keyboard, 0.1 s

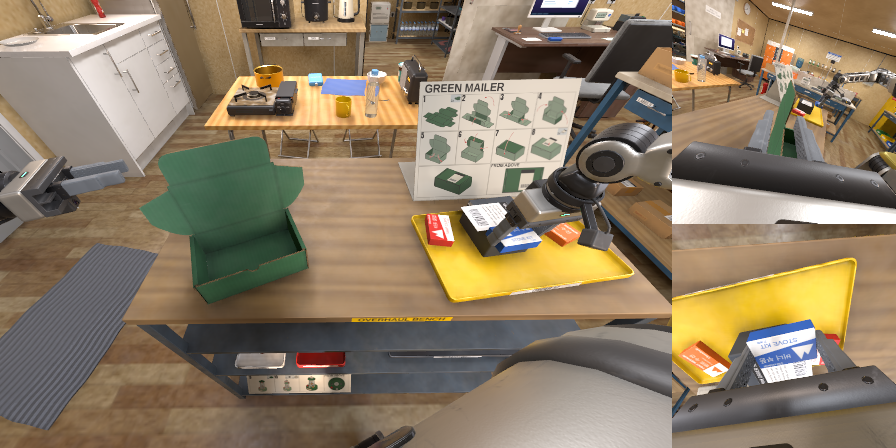R 349 386 330, -4 98 18, -98 0 -18, 79. L -367 259 360, 91 0 41, 40 -11 -91, 30. Base. Head -24 47. Camera 1337, 0 73 68, 100 0 0

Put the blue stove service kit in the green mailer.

R> a25 w1 q1 x10
